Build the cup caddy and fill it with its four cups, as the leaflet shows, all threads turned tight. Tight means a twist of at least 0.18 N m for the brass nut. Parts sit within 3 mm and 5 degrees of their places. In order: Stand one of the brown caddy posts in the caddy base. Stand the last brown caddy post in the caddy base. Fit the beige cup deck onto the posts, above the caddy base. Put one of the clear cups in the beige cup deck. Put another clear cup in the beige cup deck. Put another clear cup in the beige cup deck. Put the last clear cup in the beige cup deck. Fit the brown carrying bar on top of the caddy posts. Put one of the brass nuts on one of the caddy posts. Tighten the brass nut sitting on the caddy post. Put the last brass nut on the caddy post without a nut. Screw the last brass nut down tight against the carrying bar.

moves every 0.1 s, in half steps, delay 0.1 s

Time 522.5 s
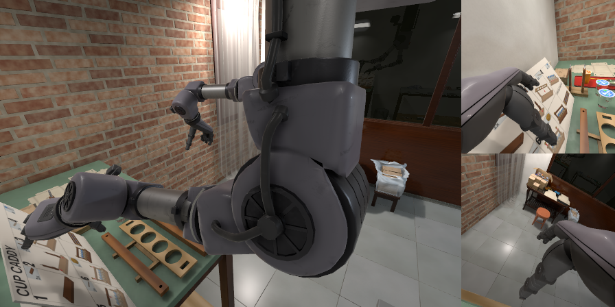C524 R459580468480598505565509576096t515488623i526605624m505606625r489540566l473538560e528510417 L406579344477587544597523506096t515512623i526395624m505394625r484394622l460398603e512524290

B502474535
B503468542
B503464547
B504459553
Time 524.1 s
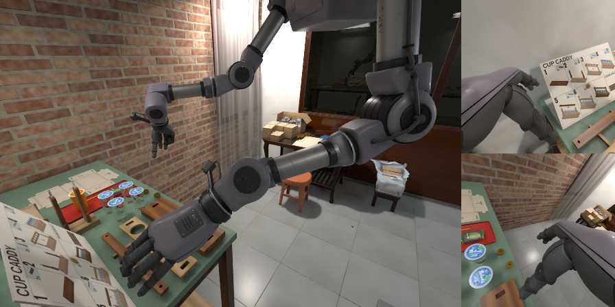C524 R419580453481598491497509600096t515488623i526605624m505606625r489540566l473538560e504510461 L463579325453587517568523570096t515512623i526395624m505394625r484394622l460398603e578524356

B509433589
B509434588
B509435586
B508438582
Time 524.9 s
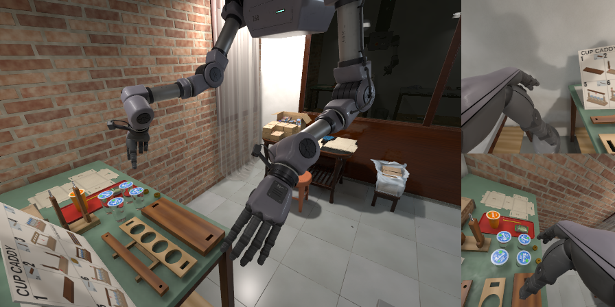C524 R403580429488598483451509587096t515488623i526605624m505606625r489540566l473538560e475510475 L501579336451587493528523593096t515512623i526395624m505394625r484394622l460398603e589524417

B505453563
B504457557
B504462550
B503466544
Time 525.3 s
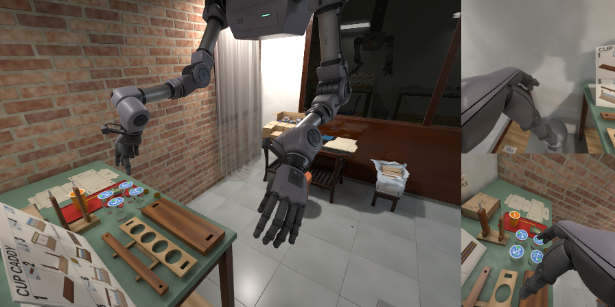C524 R400580417492598481434509575096t515488623i526605624m505606625r489540566l473538560e459510477 L515579346453587483508523597096t515512623i526395624m505394625r484394622l460398603e583524445

B503471538
B502476532
B501482525
B501487518
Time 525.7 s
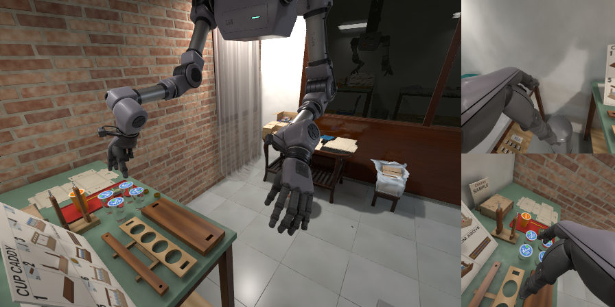C524 R399580411494598480428509568096t515488623i526605624m505606625r489540566l473538560e454510477 L520579352455587479499523597096t515512623i526395624m505394625r484394622l460398603e580524455

B501492510
B501496506
B503499510
B507499523
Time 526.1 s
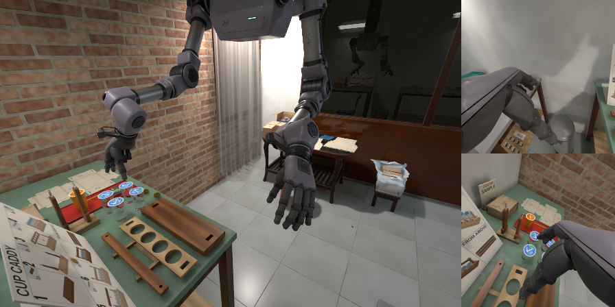C524 R399580408494598480425509565096t515488623i526605624m505606625r489540566l473538560e451510476 L522579354456587477495523597096t515512623i526395624m505394625r484394622l460398603e578524459

B512497539
B517495552
B521495563
B524495572
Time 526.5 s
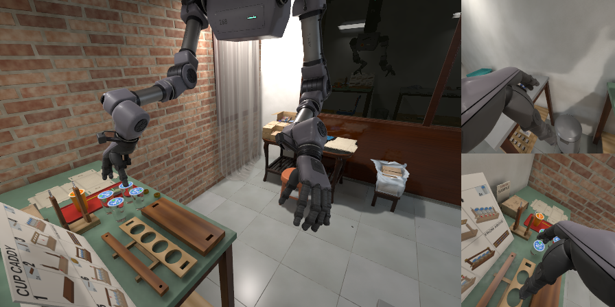C524 R405580394496598479419509558096t515488623i526605624m505606625r489540566l473538560e450510467 L533579352459587473486523596096t515512623i526395624m505394625r484394622l460398603e578524462

B525495575
B525494577
B524494574
B522495568
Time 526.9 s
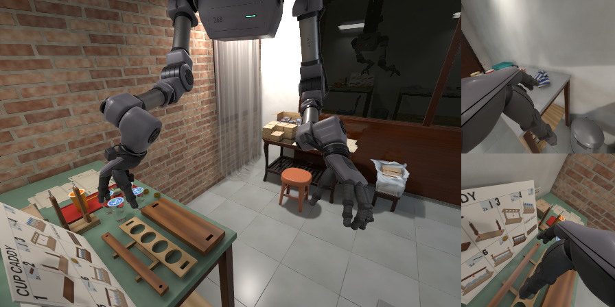C524 R425580362501598479408509537096t515488623i526605624m505606625r489540566l473538560e452510441 L559579351466587464463523590096t515512623i526395624m505394625r484394622l460398603e577524470

B520496561
B516497548
B511497535
B506498520
